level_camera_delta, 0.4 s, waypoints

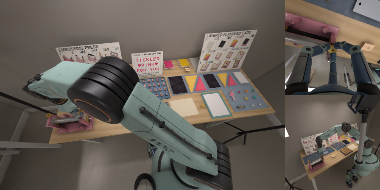R -368 561 197, 1 100 -1, 99 -1 -11, 16, tips 0 -15 145, 15 4 145, -13 11 146. Base. Camera 694, 0 88 48, 100 0 0

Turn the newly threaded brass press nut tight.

R502499501500502500489t500499500i501500500m499500500 B500500500
